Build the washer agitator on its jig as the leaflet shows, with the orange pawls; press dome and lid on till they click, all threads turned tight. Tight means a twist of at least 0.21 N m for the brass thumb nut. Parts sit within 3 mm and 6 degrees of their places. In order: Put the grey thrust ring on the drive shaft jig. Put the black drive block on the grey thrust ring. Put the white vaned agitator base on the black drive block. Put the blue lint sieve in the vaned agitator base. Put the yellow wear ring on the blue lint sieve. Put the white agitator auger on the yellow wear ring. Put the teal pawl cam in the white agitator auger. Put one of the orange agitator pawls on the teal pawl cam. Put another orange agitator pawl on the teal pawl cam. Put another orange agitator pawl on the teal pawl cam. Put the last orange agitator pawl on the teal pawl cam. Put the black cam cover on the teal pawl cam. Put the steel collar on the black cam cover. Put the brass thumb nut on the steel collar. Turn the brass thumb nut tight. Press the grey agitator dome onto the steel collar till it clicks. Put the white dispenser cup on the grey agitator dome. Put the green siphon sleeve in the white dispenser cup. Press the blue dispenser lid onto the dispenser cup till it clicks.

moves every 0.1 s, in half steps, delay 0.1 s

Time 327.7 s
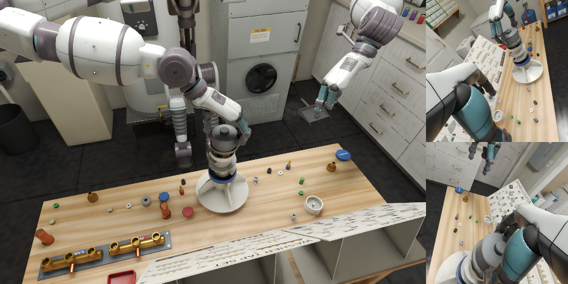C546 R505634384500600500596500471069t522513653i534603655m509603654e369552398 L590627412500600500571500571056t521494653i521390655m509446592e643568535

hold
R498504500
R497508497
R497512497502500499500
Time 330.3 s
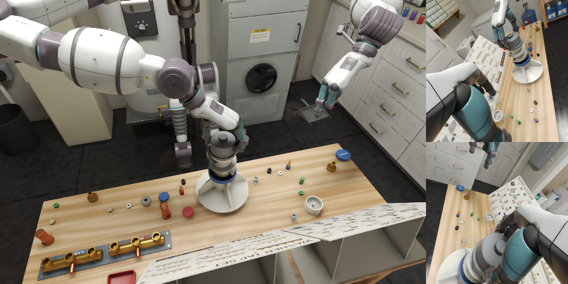C546 R504640383500600502596501471069t522513653i534603654m509602654e369556398 L590627412500600500571500571056t521494653i521390655m509446592e643568535

R500524498
R498528500
R498530500
R501502496 L501502496
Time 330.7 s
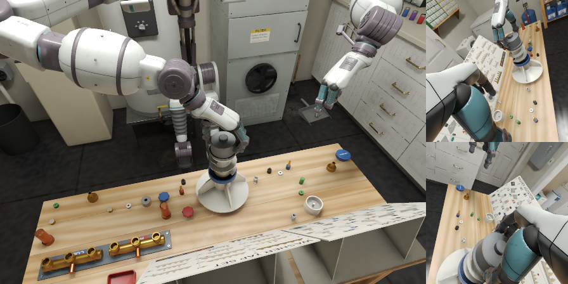C546 R504641383500600502596501471069t522513653i534602654m509602654e369556398 L590627412500600500571500571056t521494653i521390655m509446592e643568535

R500500498
Rt502537493i498481498
hold
hold
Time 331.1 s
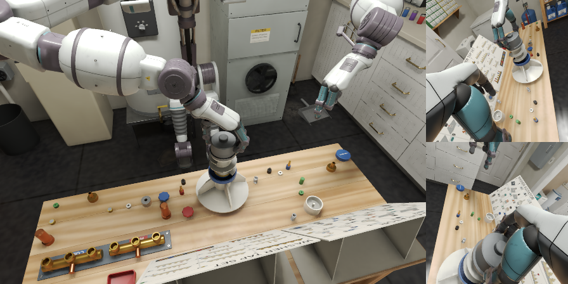C546 R504641383500600503596501471069t522513653i534602654m509602654e369557398 L590627412500600500571500571056t521494653i521390655m509446592e643568535

hold
R500504498
hold
Lt500503500i502496500m499500507
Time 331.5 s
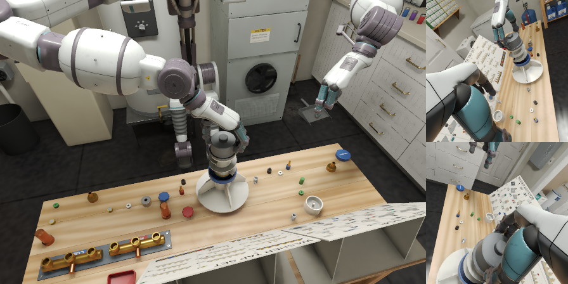C546 R504641383500600502596501471069t521513653i534602654m509602654e369557398 L590627412500600500571500571056t521494653i521390655m509446592e643568535

Lt500509501i505490501m498495528
Lt500515499i507484499m498467552
Lt500516498i508486499m501438553
Li508491499m502430533
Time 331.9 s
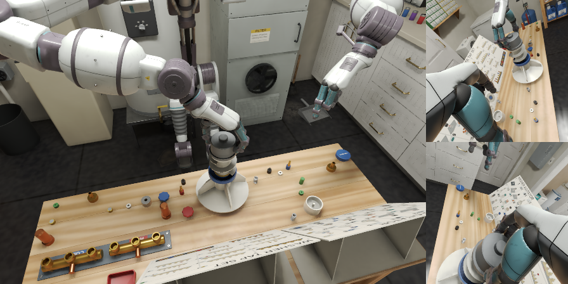C546 R504641383500600502596501471069t521513653i534602654m509602654e369557398 L590627412500600500571500571081t521505654i527377655m507431634e643568535

Li505496499m502461510
Lm501478500
Lm500492499
hold
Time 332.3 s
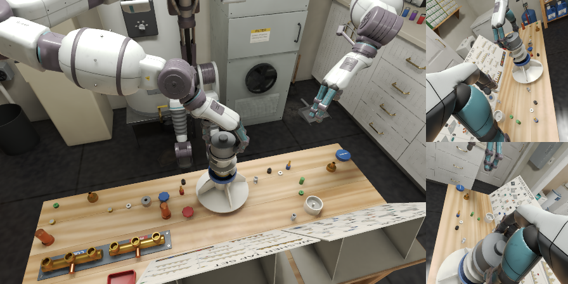C546 R504641383500600502596501471069t521513653i534602654m509602654e369557398 L590627412500600500571500571118t521514652i533374655m509376655e643568535

hold
hold
R500500500
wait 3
Rt502530496i498485499m500485498
Rt501512500i499494500m500494500
Rt500499500i500501500m500500499
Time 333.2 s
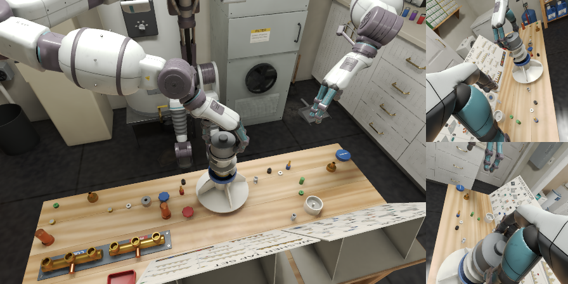C546 R504640383500600502596501471072t521511653i534603655m509603654e369557398 L590627412500600500571500571119t521514652i533376655m509370654e643568535

Rm500500499
Ri500501500m500501500
Rt500500499i500501500m500501500
Rt500498500i500503500m500503500
Rt500494500i500506500m500506500
Rt500493500i499507500m500507500
Rt500497500i499504500m500504500
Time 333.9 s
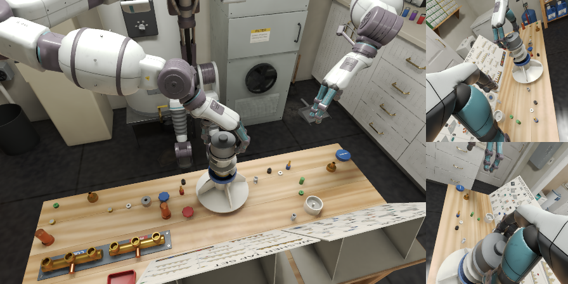C546 R504640383500600502596501471081t521507653i535608655m509608654e369557398 L590627412500600500571500571119t521514652i533376655m509370654e643568535

R500500500i499500500m500501500 Lt500494501i501498499m500502500
R500486500t500502500m500499500 L500504490t500491501i501501499m500505500
R498468500 L498510475t500489501i501504499m500508500
R499450498 L496530458t500489500i500505498m500510500
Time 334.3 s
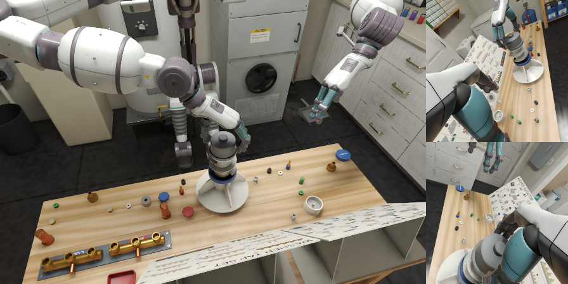C546 R504637383500600502596500471084t521506653i534610655m509610654e368555398 L590628409500600500571500571108t521505653i534379656m509374654e643570533

R497442497 L497554446t500489500m500511500
R484442496e481466510 L496574437500502500500t500489500i500505499m500511500
R465448494e464466520 L495582433t500493500i500507500m500511500
R431462490e436480536 L495586433t500493500i500510500m500511500
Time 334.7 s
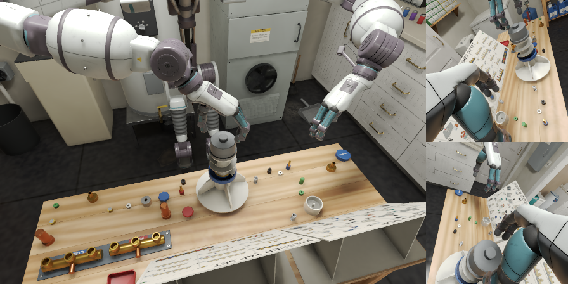C546 R501625382500600502596501471084t521506653i533610655m509610654e364549401 L589642397499600501571500570085t521493653i533387655m509388654e640581520

R402478487e416494552 L493584435499502498500i500505500m500505500
R388492486500502500500e407504562 L492586438i500505500m500504500
R386496485e410506569 L494584437t500498500i500502500
R389502484e413508572 L496590439498502500500t500491500i500505500m500505500
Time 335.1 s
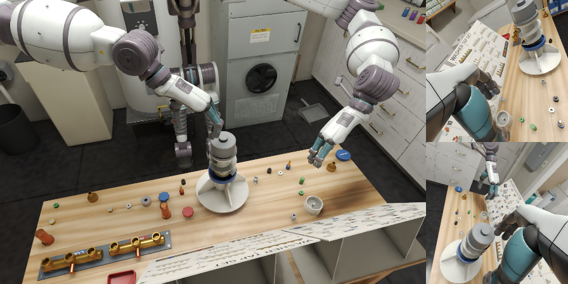C546 R478622379501600501596500470084t521506653i533610655m509610654e345548414 L588660383500600501572500569074t521488653i533394655m509395654e635593506

R391506484e419510571 L496592439t500500501i500502500m500501500
R391506484500502502500e425512575 L498592440t500502500
R389506484e430514576 L497592444
R387504483500502500500e436510577 L496582456
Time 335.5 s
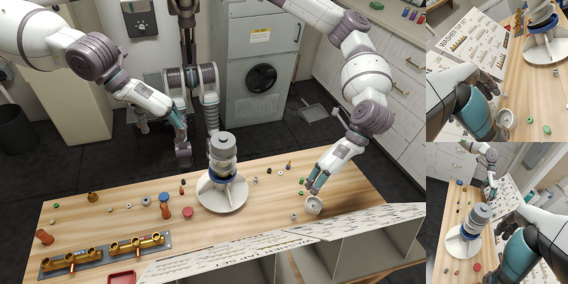C546 R455622376500600500595500470084t521506653i533610655m509610654e328551430 L587680370499600501573500569072t521488653i533396654m509396654e627605494

R386510485 L496578472
R389510484500502502500 L499560485
R393508485 L504538493
R398510486 L502522500
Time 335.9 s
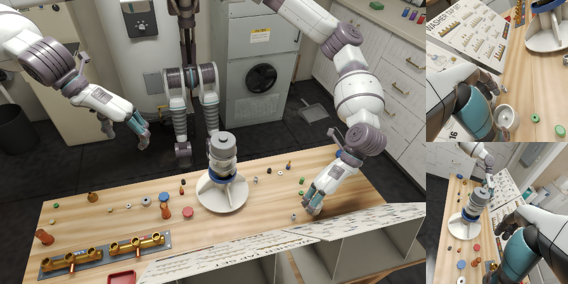C546 R434624373501600500595500469084t521506653i533610655m509610654e319553443 L587692366499600501573500569072t521489653i533396654m509396654e622610489

R409512484500502500500
R433514488
R455512491
R479508495
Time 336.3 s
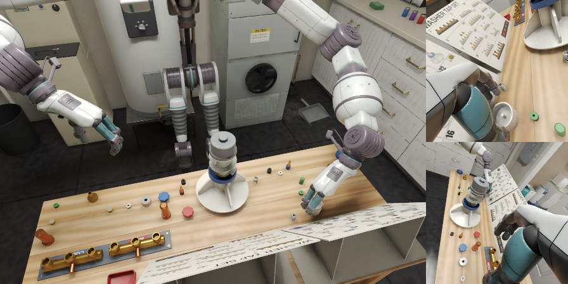C546 R416627371501600500595499468084t521506653i533610655m509610654e312556455 L587693366500600500573500569072t521489653i533396654m509396654e621612489

R495502497
hold
hold
L504510501500502500500
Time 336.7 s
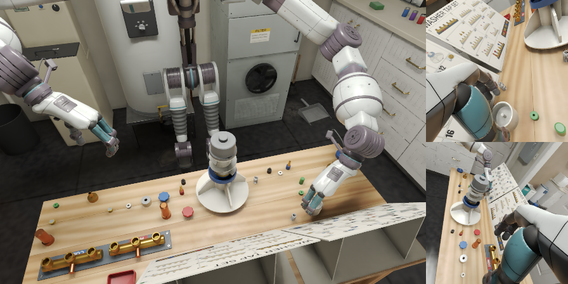C546 R415627371500600500595500468084t521506653i533610655m509610654e312556456 L587694366500600500573500569072t521489653i533396654m509396654e621612489

L506520501
L504526501
L502526500
L500524500
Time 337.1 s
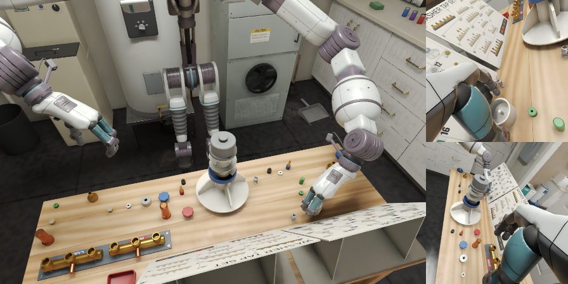C546 R415627371500600500595500468084t521506653i533610655m509610654e312556456 L588698367500600500573500568072t521489653i533396654m509396654e620613489

L500522500
L500512500e499498498
hold
hold
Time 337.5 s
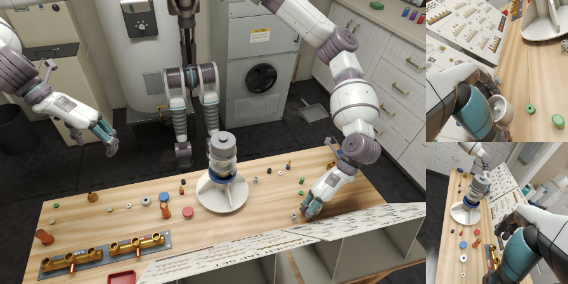C546 R415627371500600500595500468084t521506653i533610655m509610654e312556456 L588701366500600500573500568072t521489653i533396654m509396654e619614488

L500502500t500498500i500502500m500502500
Lt500495500i500505500m500505500
Lt500495500
Lt500495500i500505500m500505500
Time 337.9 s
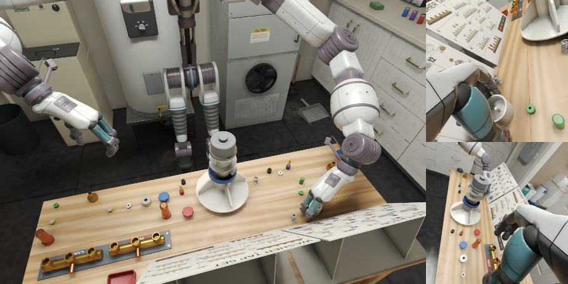C546 R415627371500600500595500468084t521506653i533610655m509610654e312556456 L588702366500600500573500568067t521486653i533399655m509399654e619614488

Lt500496500i500505500m500505500
Lt500496500i500505500m500505500
Lt500496500i500505500m500505500
Lt500496500i500505500m500505500
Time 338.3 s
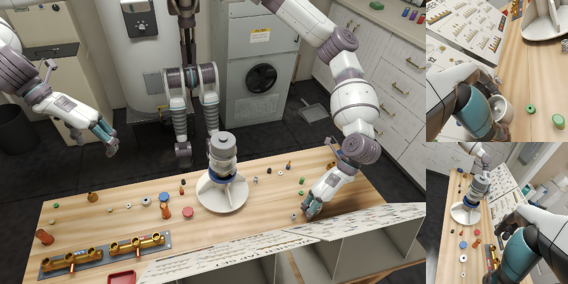C546 R415627371500600500595500468084t521506653i533610655m509610654e312556456 L588702366500600500573500568056t521481653i533405655m509405654e619614488

Lt500501500i501500500m500505500
Lt500499500i501500500m501500500
Lt501491499i500504499m500503499
Lt501480497i499509499m500506498
Lt502475496i498512498m499511497
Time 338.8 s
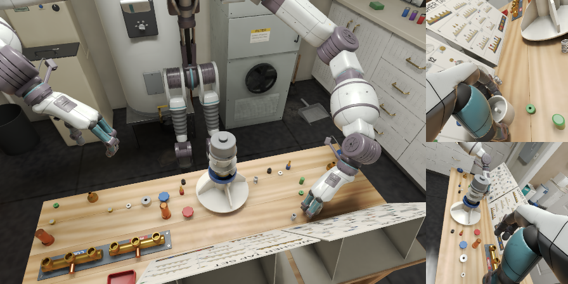C546 R415627371500600500595500468084t521506653i533610655m509610654e312556456 L588702366500600500573500568053t522480653i534407655m509407654e619614488

Lt501477496
Lt502477496i499513498m500512497
Lm500512497
hold
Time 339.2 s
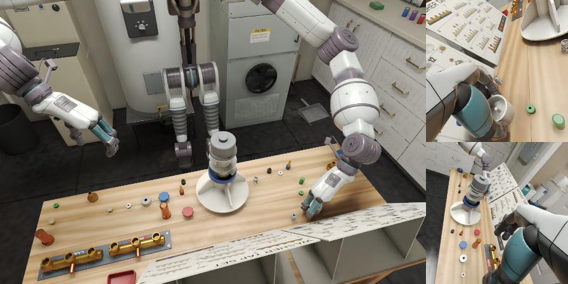C546 R415627371500600500595500468084t521506653i533610655m509610654e312556456 L588702366500600500573500568050t522478653i534408654m509408654e619614488

hold
L500486500
L498470500
L494458501
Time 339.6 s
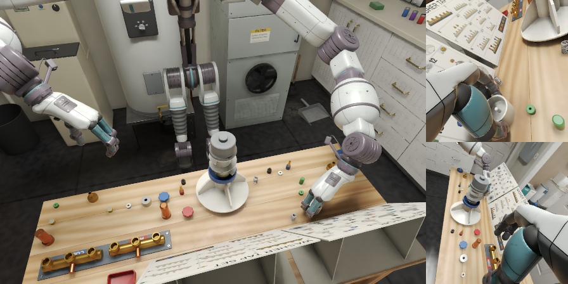C546 R415627371500600500595500468084t521506653i533610655m509610654e312556456 L588699366500600500573500568050t522478653i534408655m509409654e620613488

L485452505
L467436509
L453422509
L439414512
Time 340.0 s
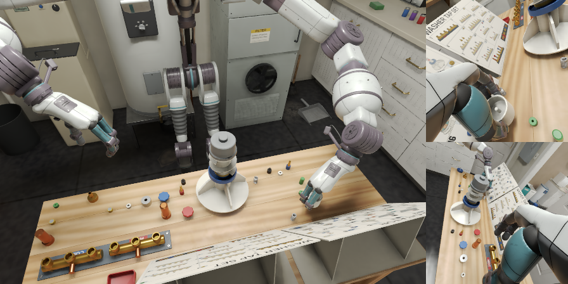C546 R415627371500600500595500468084t521506653i533610655m509610654e312556456 L583688368500600500573500568050t522478653i534408655m509409654e623610490

L435412515e519466505
L433412515e518464500
L431414514
L431416514
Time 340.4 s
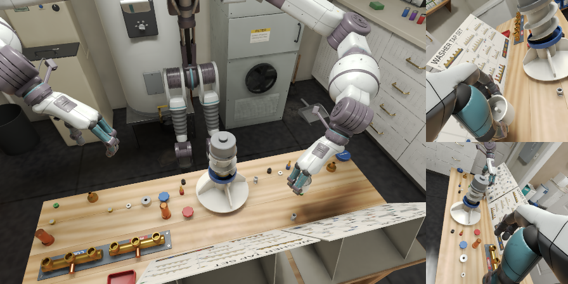C546 R415627371500600500595500468084t521506653i533610655m509610654e312556456 L567667371500600500573500568050t522478653i534408655m509409654e627601491

R500500500 L431414514
L429416514
L427416513
L426418515
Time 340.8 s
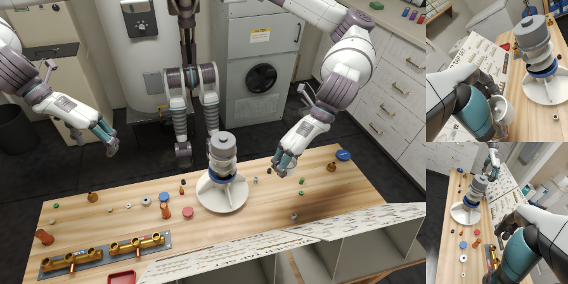C546 R415627371500600500595500468084t521506653i533610655m509610654e312556456 L552649374500600500573500568050t522478653i534408655m509409654e628598488

L426418515500500500500
L426418515e494476466
L424420517
L420422516
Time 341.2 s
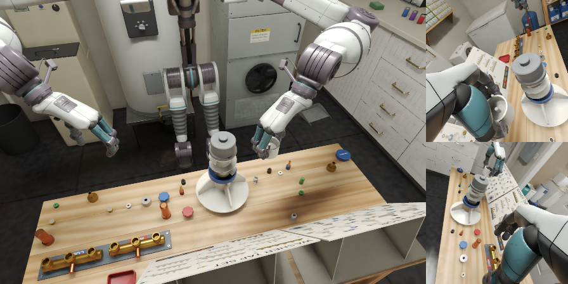C546 R415627371500600500595500468084t521506653i533610655m509610654e312556456 L536631377500600499573500568050t522478653i534408655m509409654e626593481

L420426518
L418426517
L416434517
L409454517
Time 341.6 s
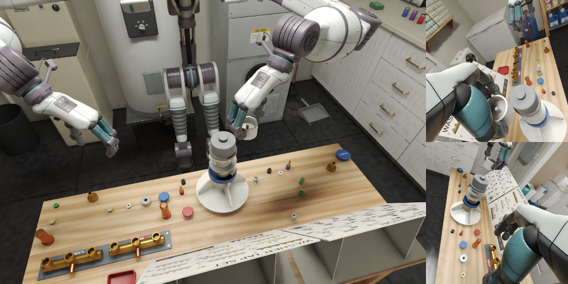C546 R415627371500600500595500468084t521506653i533610655m509610654e312556456 L518616381500600500573500568050t522478653i534408655m509409654e621590469

L413478518
L441514513e476510472
L474544506e491518496
L496550501
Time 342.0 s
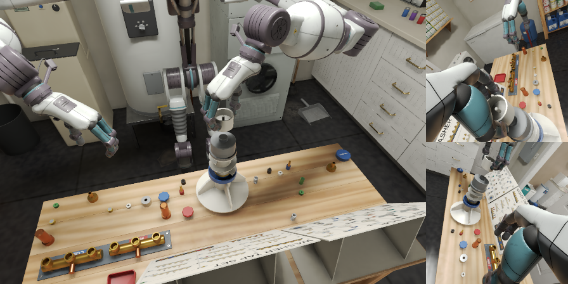C546 R414627371500600500595500468084t521506653i533610655m509610654e312556456 L505616384501600500573500568050t522478653i534408655m509409654e616591462

L502540500
L502518499
hold
L498502501
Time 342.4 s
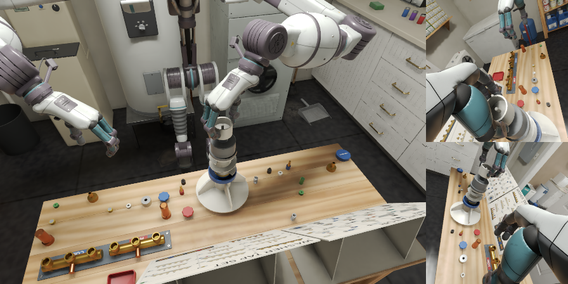C546 R415627371500600500595500468084t521506653i533610655m509610654e312556456 L505623384500600500573500568050t522478653i534408655m509409654e616595464

hold
hold
L504504499
L505508497502500500500
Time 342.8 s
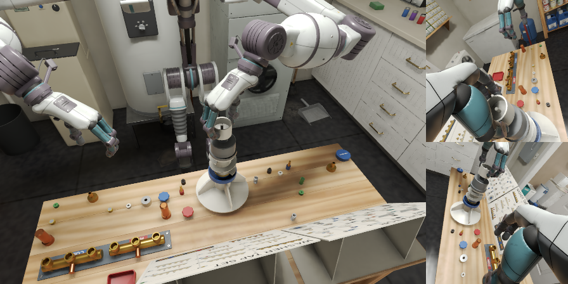C546 R415627371500600500595500468084t521506653i533610655m509610654e312556456 L505623384500600500573500568050t522478653i534408655m509409654e616595464

L505510497504500501500
L502510499
L502510500
L500510500
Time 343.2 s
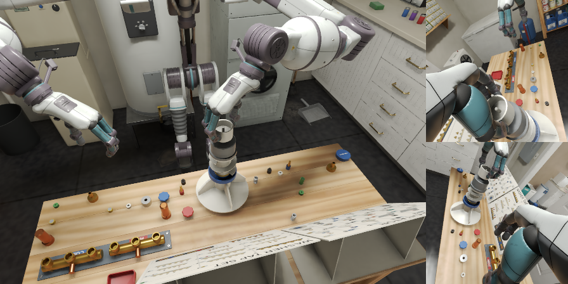C546 R415627371500600500595500468084t521506653i533610655m509610654e312556456 L506626384500600502573499568050t522478653i534408655m509409654e616596465

L500510500
L500510500
L500510500
L500510500
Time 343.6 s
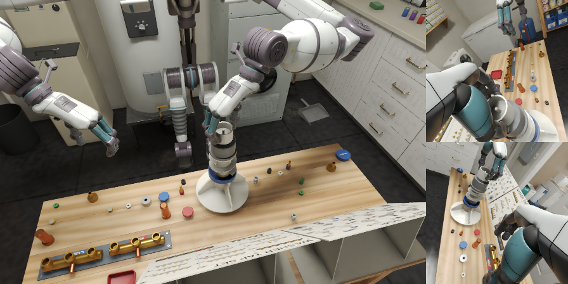C546 R415627371500600500595500468084t521506653i533610655m509610654e312556456 L506628384500600501573499568050t522478653i534408655m509409654e616597465

L500512500
L500510500
L500506500t501476495
L500500500
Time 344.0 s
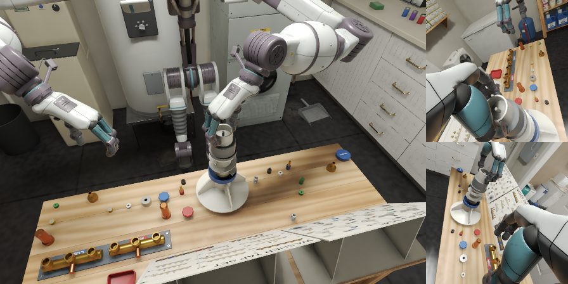C546 R415627371500600500595500468084t521506653i533610655m509610654e312556456 L506629384500600501573499568050t521478653i534408655m509409654e616598466

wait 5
Lt501481497i499510499m500509498
Lt500493499i499504499m500504499
Lt500501500i500499500m500499500
hold
Li500499500m500499500
Lt500500499i500499500m500499500
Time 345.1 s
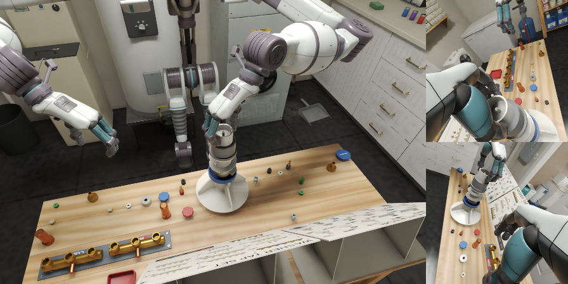C546 R415627371500600500595500468084t521506653i533610655m509610654e312556456 L506629384500600501573499568055t521481653i534406655m509406654e616598466

Lt500502500i500497500m500497500
Lt500506500i500493500m500492500
Lm500493500
Lt500503500i499496500m500496500
L500498500t501500500
L500484500t500499500
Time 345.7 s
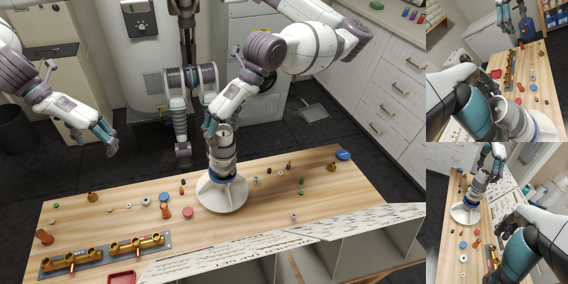C546 R415627371500600500595500468084t521506653i533610655m509610654e312556456 L506629384500600502573499568066t521486653i534399655m509399655e616598465

L500466500
L500448500
L502440499t500498500i500501500m500501500
L516442502502498500500t500495500i500505500m500505500
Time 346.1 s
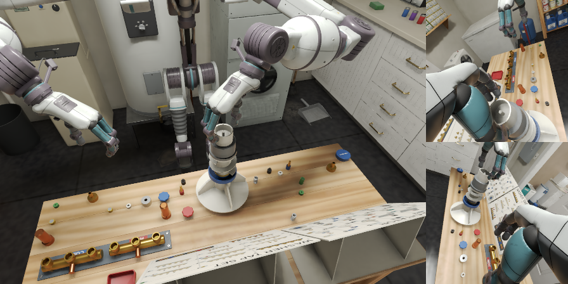C546 R415627371500600500595500468084t521506653i533610655m509610654e312556456 L506621383500600501573499568065t521485653i533399655m509400655e616594463

L536454504t500491500i500508500m500508500
L568478508500494500500t500489500i500511500m500511500
L593504514500490500500t500489500i500511500m500511500
L607524517500488500500t500490500i500511500m500511500
